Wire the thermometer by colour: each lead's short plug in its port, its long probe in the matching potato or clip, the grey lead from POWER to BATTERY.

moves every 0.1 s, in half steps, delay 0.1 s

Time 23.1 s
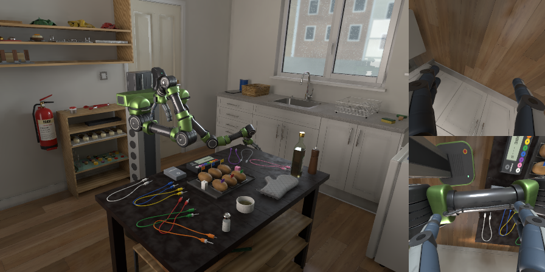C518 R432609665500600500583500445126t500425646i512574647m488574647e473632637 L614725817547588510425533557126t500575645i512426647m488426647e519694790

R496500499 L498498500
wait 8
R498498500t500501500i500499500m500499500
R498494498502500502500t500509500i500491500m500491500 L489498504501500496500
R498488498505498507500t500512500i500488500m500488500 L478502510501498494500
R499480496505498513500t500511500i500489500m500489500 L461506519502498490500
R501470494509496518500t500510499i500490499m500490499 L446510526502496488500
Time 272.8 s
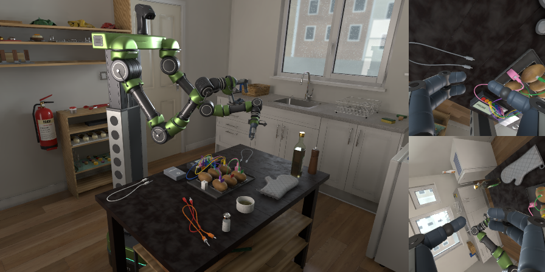C518 R550561595578552535450585484033t500474629i512524631m488525631e445611594 L583650688493600494483493402035t500526629i512475631m488475630e504604711

L572490599496488458500
L570490596498490461500
L561492582499492465500
L548492565499492473500
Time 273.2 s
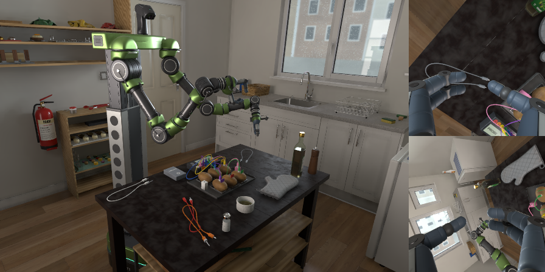C518 R550561595578552535450585484033t500474629i512524631m488525631e445611594 L597648706517598492488494401035t500526629i512475631m488475630e504604719

L528494541500496482500
hold
hold
hold
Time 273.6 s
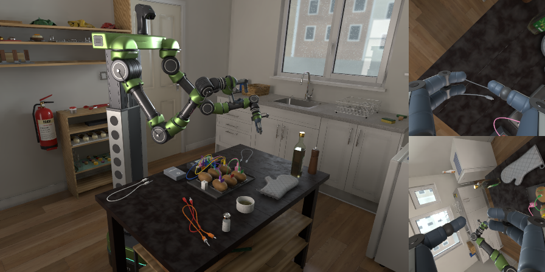C518 R551561595578552535450585484033t500474629i512524631m488525631e445611594 L602648713527596492490495401035t500526629i512475631m488475630e504604723

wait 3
R496498497 L495498495
R495498495
hold
R496500497
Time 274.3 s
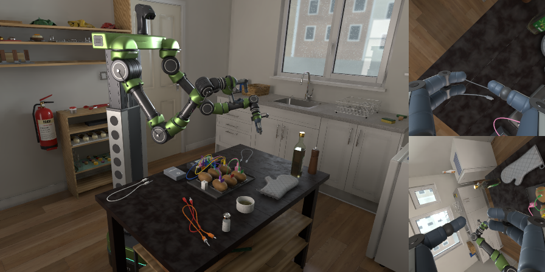C518 R551561595578552535450585484033t500474629i512524631m488525631e445611594 L602648712527596492490495401035t500526629i512475631m488475630e503604722

L496496499
hold
R496498499
B499500495
B496500485
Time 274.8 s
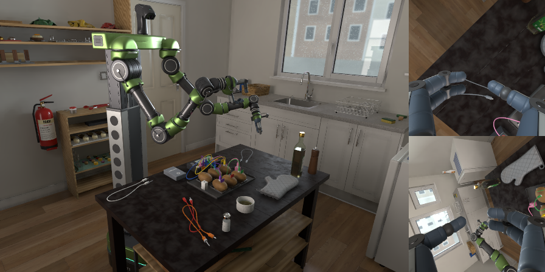C518 R551561594578552535450585484033t500474629i512524631m488525631e445611594 L602648712527596492490495401035t500526629i512475631m488475630e503604722

B493500473
B490500462
B488501452
B486501442
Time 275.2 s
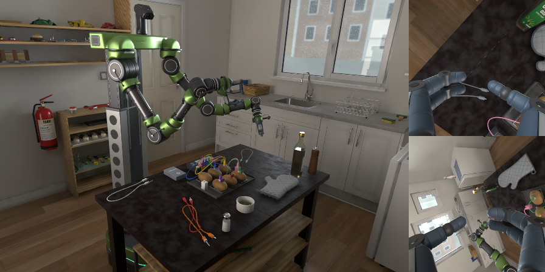C518 R542561585580553529449585488033t500474629i512524631m488525631e436611592 L602648698526596490482495402035t500526629i512475631m488475630e504604716

B484501435
B483501429
B482502425
B481502422
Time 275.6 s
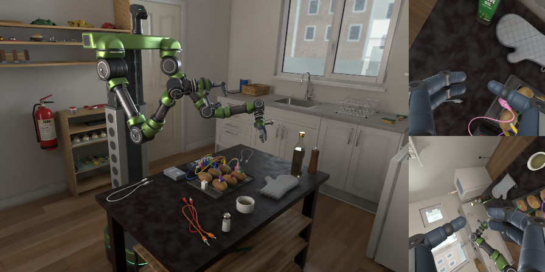C518 R517561563584552513447585498033t500474629i512524631m488525631e415611590 L598648663524596486464495407035t500526629i512475631m488475630e505604699

B481501421
B481501422
B482501425
B483501430
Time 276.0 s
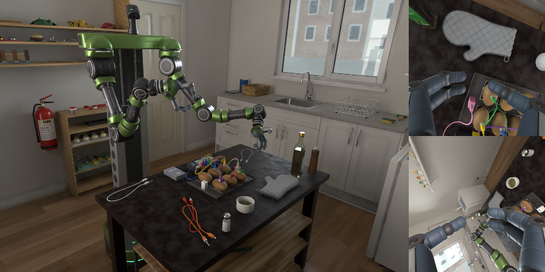C518 R481561543585552493448585510033t500474629i512524631m488525631e388611593 L583648622520596480443495418035t500526629i512475631m488475630e502604678

B485501436
B486501444
B489501453
B491500464
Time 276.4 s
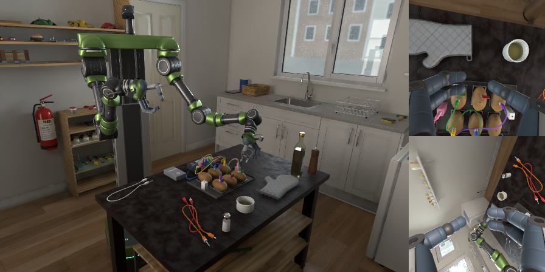C518 R446561533582552476452585521033t500474629i512524631m488525631e364611602 L562648588515596477427495432035t500526629i512475631m488475630e494604659

B494500475
B497500486
B499500493
B500500490
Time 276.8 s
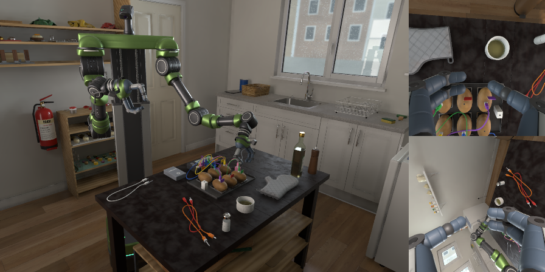C518 R435561531580552470453585524033t500474629i512524631m488525631e359611605 L554647579514596476423495437035t500526629i512475631m488475630e491604655

B501501479
B501501466
B501501456
B501501447
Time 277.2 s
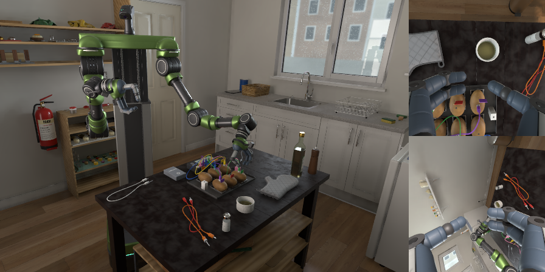C518 R423561528577553464455585527033t500474629i512524631m488525631e352611607 L546648566511596475418495443035t500526629i512475631m488475630e488604645

B501501438
B501501431
B502502426
B502502423
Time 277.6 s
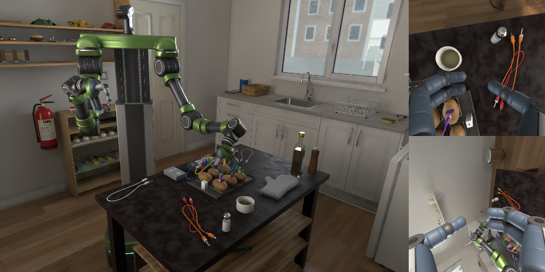C518 R396561523570552452460585534033t500474629i512524631m488525631e340611613 L523648541507596473410495457035t500526629i512475631m488475630e480604630

B502501421
B501501422
B501502423
B501502427
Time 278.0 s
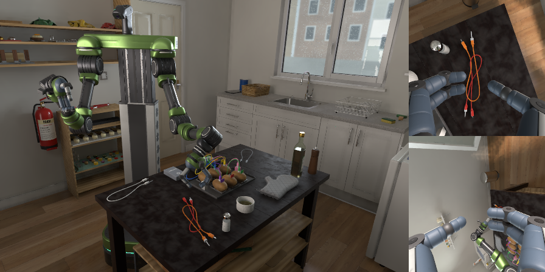C518 R357561524557552437469585543033t500474629i512524631m488525631e324611624 L485648512501596472402495479035t500526629i512475631m488475630e464604609

B502501432
B502501440
B501501448
B501501458
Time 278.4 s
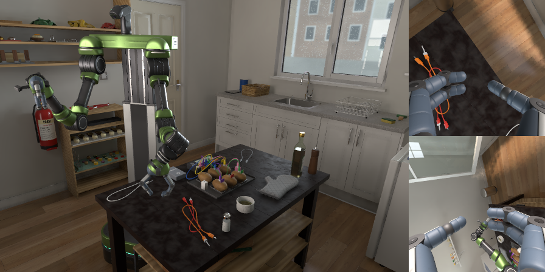C518 R324561533543552427479585548033t500474629i512524631m488525631e312611637 L447648494495596473400495499035t500526629i512475631m488475630e446604593

B501501468
B500501479
hold
hold
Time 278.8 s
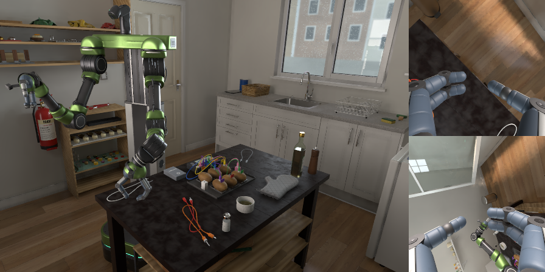C518 R309561539536552423484585550033t500474629i512524631m488525631e308611645 L427648489493596473401495510035t500526629i512475631m488475630e437604587

hold
hold
hold
hold
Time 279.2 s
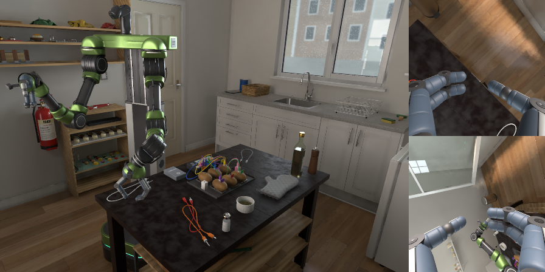C518 R309561539535552423484585550033t500474629i512524631m488525631e308611645 L427648489492596473401495510035t500526629i512475631m488475630e437604587

hold
hold
R499502504 L499502504
R499514504e498514498 L500512502e499512496
R499532504e498532498 L500530502e499530496
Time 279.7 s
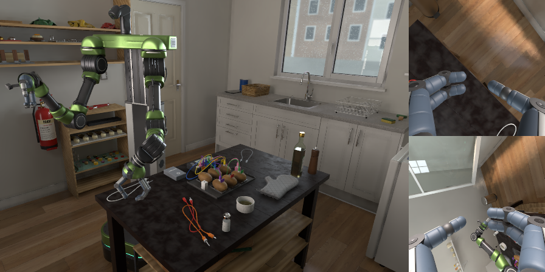C518 R309561539535552423484585550033t500474629i512524631m488525631e308612645 L427648489492596473401495510035t500526629i512475631m488475630e437605587

R500550502e500548500 L500548502e499546496
R500560502e501554504 L500560502e498550498
R500558502e501554504 L500558502e498550498
R499554504e500552502 L499552504e498550498
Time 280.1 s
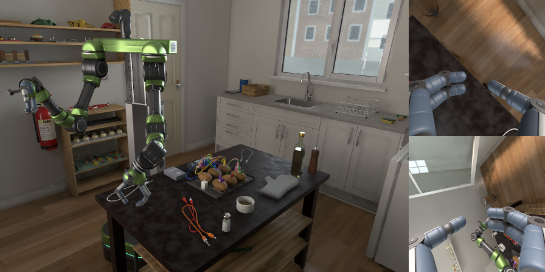C518 R309569539535552423484585550033t500474629i512524631m488525631e308618646 L427656489492596473401495510035t500526629i512475631m488475630e437611587

R499550504e498550500 L499548504e498550498
R499542504e497548495 L499542504e498548498
R497528504e496536491 L500528502e499540496
L498510502
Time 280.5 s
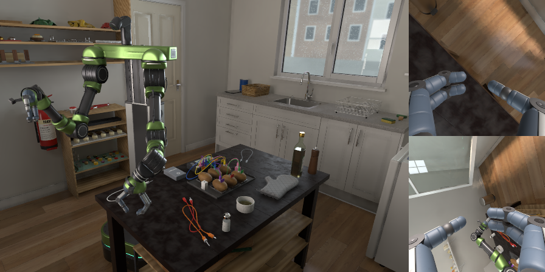C518 R309578539535552423484585550033t500474629i512524631m488525631e308628646 L427665489492596473401495510035t500526629i512475631m488475630e437620588

hold
hold
hold
hold
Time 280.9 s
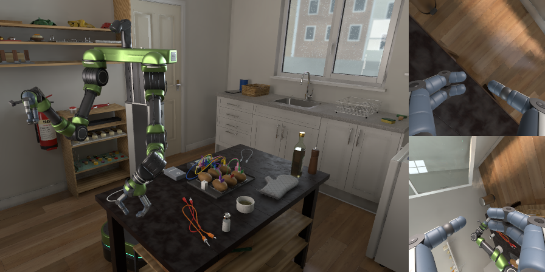C518 R309580539535552423484585550033t500474629i512524631m488525631e307630645 L427666489492596473401495510035t500526629i512475631m488475630e437623587

L504500503
L520504502496498497500
L541508500491498494500
L569514500484496489500
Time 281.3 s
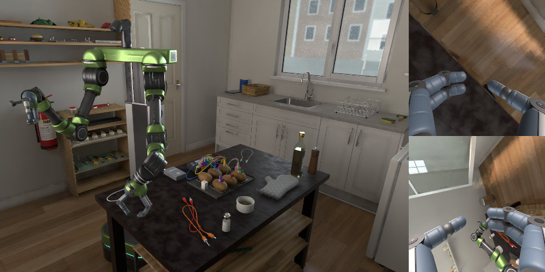C518 R309580539535552423484585550033t500474629i512524631m488525631e308630645 L429667489493596472401496509035t500526629i512475631m488475630e437623587

L594518499479496483500
L608522500477494481500
L613524499475494481500
L613526499475494481500
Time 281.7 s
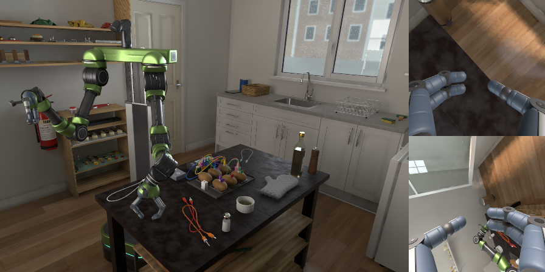C518 R309580539535552423484585550033t500474629i512524631m488525631e308630645 L445671488503592461400506507035t500526629i512475631m488475630e441626592

L613524497475494481500
L613524497475494481500
L613524499475492481500
L613524499475492481500
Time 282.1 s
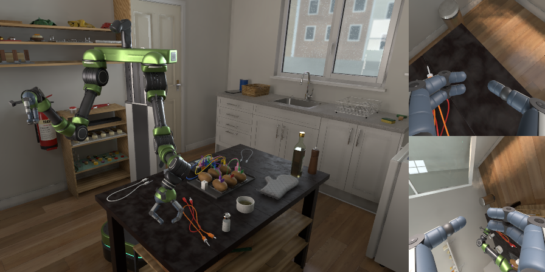C518 R309580539535552423484585550033t500474629i512524631m488525631e308630645 L466675487514584448402518501035t500526629i512475631m488475630e445629597

L613524499475492481500
L611524498475494481500
L609524498475494481500
L592520499479494483500
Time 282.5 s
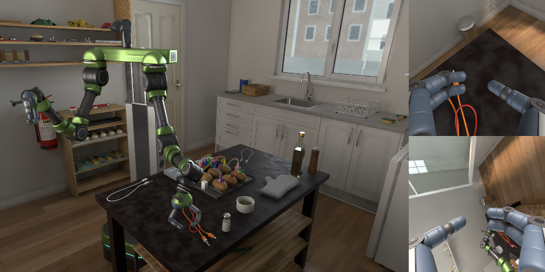C518 R309580539535552423484585550033t500474629i512524631m488525631e307630645 L486680486526574438404528494035t500526629i512475631m488475630e450629600

L571514500484496487500
L542506503
hold
L504496503498498498500
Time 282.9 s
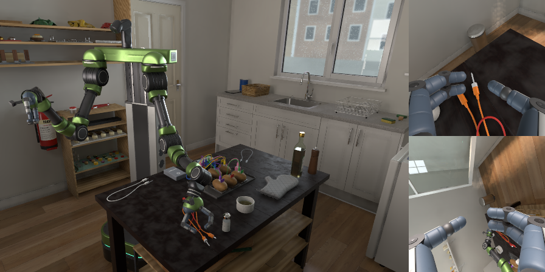C518 R309580539535552423484585550033t500474629i512524631m488525631e307630645 L498682485532566432407534489035t500526629i512475631m488475630e454629600

hold
hold
L505510503t500496500i500504500m500504500
L509524506t500495500i500505500m500505500
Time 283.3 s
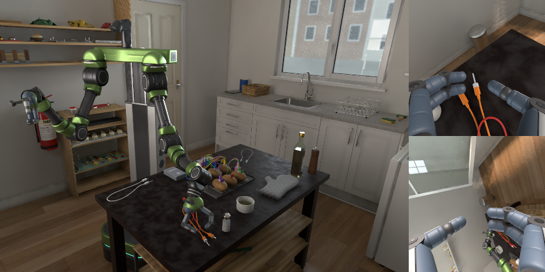C518 R309580539535552423484585550033t500474629i512524631m488525631e307630645 L498682485533566432407535488034t500526629i512475631m488475630e454629601

L513534507t500495500i500505500m500505500
L512534509t500498500i500502500m500502500
L511534508t500494497i500505498m500504498
L507534506t500498500i500502500m500502500
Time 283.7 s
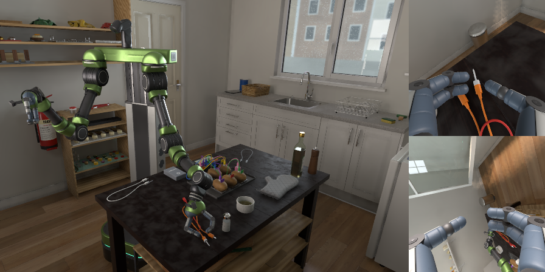C518 R309580539535552423484585550033t500474629i512524631m488525631e307630645 L500688486533566432407535488025t500521629i512480631m488480630e456628600

L501528504t500494497i500505498m500505498
L500518502t500499502i500502501m500502501
L498510502t500497502i500504501m500504501
L500504502t500498502i500504501m500503501
